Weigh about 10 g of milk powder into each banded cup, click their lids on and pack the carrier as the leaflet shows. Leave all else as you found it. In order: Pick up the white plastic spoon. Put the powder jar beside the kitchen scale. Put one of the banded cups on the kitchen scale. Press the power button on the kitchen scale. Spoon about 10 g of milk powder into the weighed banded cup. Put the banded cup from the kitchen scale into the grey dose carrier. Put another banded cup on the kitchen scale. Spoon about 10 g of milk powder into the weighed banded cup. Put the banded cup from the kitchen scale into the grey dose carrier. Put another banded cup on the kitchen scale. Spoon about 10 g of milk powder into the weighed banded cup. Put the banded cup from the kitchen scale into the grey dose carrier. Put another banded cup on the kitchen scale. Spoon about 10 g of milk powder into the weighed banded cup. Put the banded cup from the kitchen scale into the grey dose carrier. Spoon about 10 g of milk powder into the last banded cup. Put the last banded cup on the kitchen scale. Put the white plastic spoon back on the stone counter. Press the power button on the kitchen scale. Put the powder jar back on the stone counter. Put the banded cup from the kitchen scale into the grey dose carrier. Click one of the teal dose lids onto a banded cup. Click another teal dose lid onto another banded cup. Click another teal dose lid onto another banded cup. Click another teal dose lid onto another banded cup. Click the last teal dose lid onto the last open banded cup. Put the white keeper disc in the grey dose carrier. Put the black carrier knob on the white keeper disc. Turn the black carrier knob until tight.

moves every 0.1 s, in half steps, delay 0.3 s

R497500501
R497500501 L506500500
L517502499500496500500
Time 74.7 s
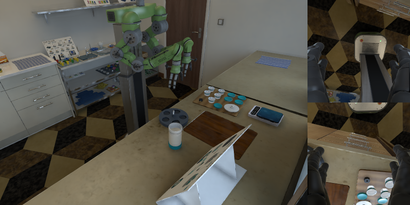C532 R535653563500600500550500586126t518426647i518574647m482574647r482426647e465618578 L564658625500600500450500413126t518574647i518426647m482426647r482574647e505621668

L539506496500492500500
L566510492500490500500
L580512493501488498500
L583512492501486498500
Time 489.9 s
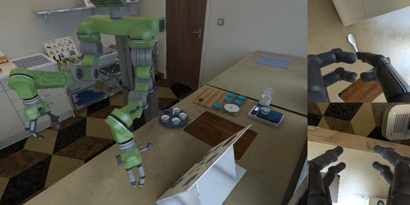C532 R370629409500600500553500585057t518463646i518536647m482536647r482464647e383590481 L479650354522592467541460418000t500500647i518489608m482489608r482511609e475616448

L520482517492432523500
L519484519494434525500
L519484519494434525500
L519484519494432523500
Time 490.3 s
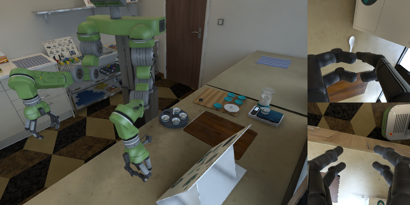C532 R370629409500600500553500585057t518463646i518536647m482536647r482464647e383590481 L484647357521594473582468453000t500500647i518489608m482489608r482511609e477616446

L519484519492432523500
L519484519493432521500
L519484519494430519500
L519484519494430517500
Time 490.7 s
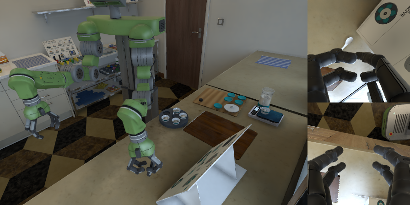C532 R370629409500600500553500585057t518463646i518536647m482536647r482464647e383590481 L488643361516596477599484501000t500500647i518489608m482489608r482511609e480616446

L517484518497430516500
L517484518497430514500
L519484519498428512500
L519482519499428510500
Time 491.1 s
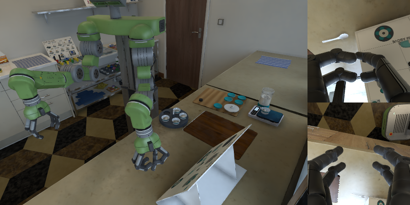C532 R370629409500600500553500585057t518463646i518536647m482536647r482464647e383590481 L492641364513597480586499552000t500500647i518489608m482489608r482512609e482616445

L517482518499428510500
L517484518499428510500
L519484519501430509500
L519484519501430509500
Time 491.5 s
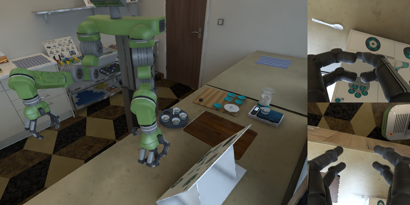C532 R370629409500600500553500585057t518463646i518536647m482536647r482464647e383590481 L496637368513598486546506589000t500500647i518489608m482489608r482512609e484613444

L519484519499428510500
L519484519499428510500
L519484519501428509500
L519482519501428509500
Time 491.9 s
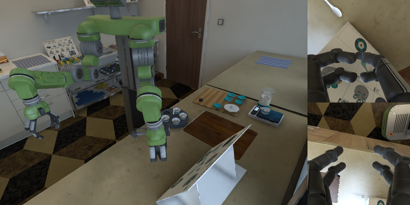C532 R370629409500600500553500585057t518463646i518536647m482536647r482464647e383590481 L500634371512599493493508599000t500500647i518489608m482489608r482512609e486605445

L517484518499430508500
L519484519499430508500
L517484518499432510500
L513486517499446508500
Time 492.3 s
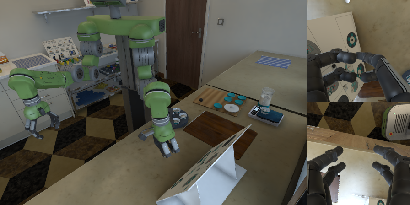C532 R370629409500600500553500585057t518463646i518536647m482536647r482464647e383590481 L504631375507600499442505581000t500500647i518489608m482489608r482512609e489598447

L508492513501462504500
L504494508499480502500
hold
hold
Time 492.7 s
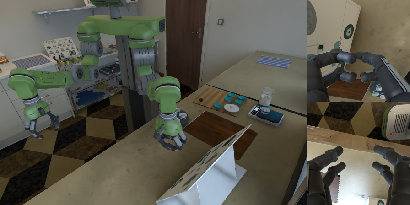C532 R370629409500600500553500585057t518463646i518536647m482536647r482464647e383590481 L508629378501600500412500548000t500500647i518489608m482489608r482512609e491594448

hold
hold
B499500501
B492501507
L501498504 B478502519
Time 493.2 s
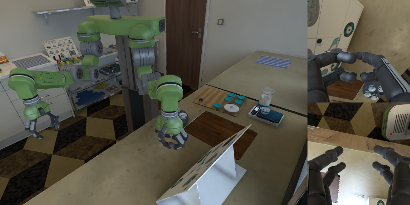C532 R370629409500600500553500585057t518463646i518536647m482536647r482464647e383590481 L508628378500600500410500543000t500500647i518489608m482489608r482512609e491594449

B463504533
B452505543
B445505549
B443505551
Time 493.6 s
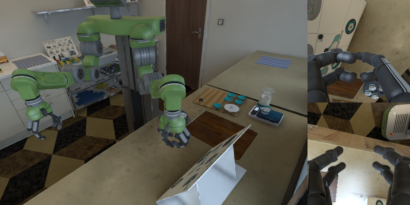C532 R377630409501600501550499587057t518463646i518536647m482536647r482464646e392590485 L516629384501600501408501539000t500500647i518489608m482489608r482512609e501594459

B446504548
B455504541
B468503530
B483502517
